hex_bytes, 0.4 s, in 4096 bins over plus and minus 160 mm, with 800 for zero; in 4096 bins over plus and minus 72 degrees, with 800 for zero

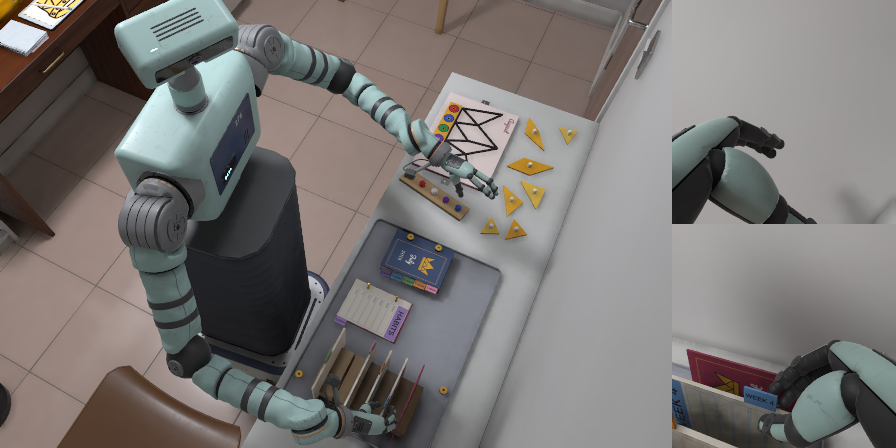R 81 1303 286, 37 77 52, 86 -7 -51, 15, tips 12 25 105, 20 53 105, 5 53 105. L 321 1211 775, 53 75 -39, -61 66 45, 81, tips 13 10 103, 18 -89 104, 3 -90 105. Base. Camera 1438, -1 87 50, 100 2 0

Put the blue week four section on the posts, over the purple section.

80C7E88DD800800800D03800800800800800800800800800800800800800800800000800800800800800800800800800800800800
